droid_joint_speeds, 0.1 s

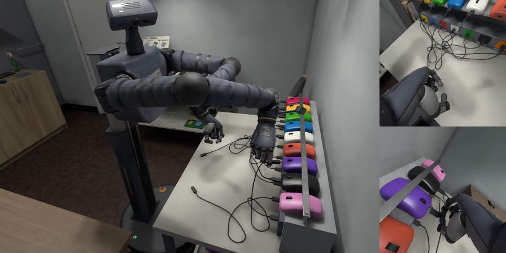R joints 103 14 -122 72 -92 100 -33, 604 -189 136, 3 -4 -100, -5 -100 4, 0, tips 18 38 107, 21 51 109, 7 45 63, -10 44 55, -22 42 50. L joints 84 6 -97 115 -116 99 -5, 386 -73 101, 6 -46 -89, -51 -78 37, 10, tips 17 -30 107, 18 -65 108, 6 -44 74, -10 -40 66, -21 -39 59. Torso joints 690. Base. Camera 599 -840 672, -32 80 -51, 94 33 -8

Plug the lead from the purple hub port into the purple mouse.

[-0.02, -0.02, 0.00, -0.05, 0.00, 0.00, -0.03, 1.00, 0.000, 0.000, 0.000, 0.000, 0.000, 0.000, 0.000, 0.000, 0.000, 0.000, 0.000, 0.000, 0.000, 0.000, 0.000, 0.00, 0.01, 0.00, 0.00, 0.00, -0.01, -0.01, 0.90, 0.000, 0.000, 0.000, 0.000, 0.000, 0.000, 0.000, 0.000, 0.000, 0.000, 0.000, 0.000, 0.000, 0.000, 0.000, 0.000, 0.000, 0.000, 0.00]
